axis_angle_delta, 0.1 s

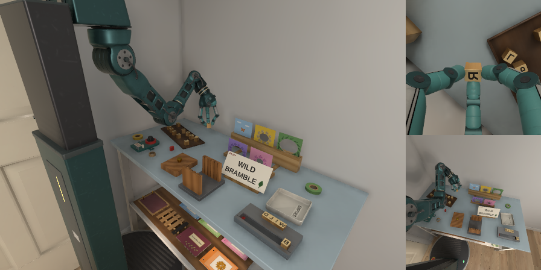R 543 -55 113, 1 -10 -100, -20 98 -10, 17, tips 0 -21 153, 17 10 152, -8 5 152. Camera -330 -689 538, 72 55 -42, 62 -79 2

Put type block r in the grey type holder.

position: -0.9 -6.7 1.0; rotation: -0.44 -0.26 -0.86 8.5; gripper: 0.2; thumb: 0.0 0.3 -0.1; index: -0.4 -0.2 -0.2; middle: 0.3 -0.2 -0.2
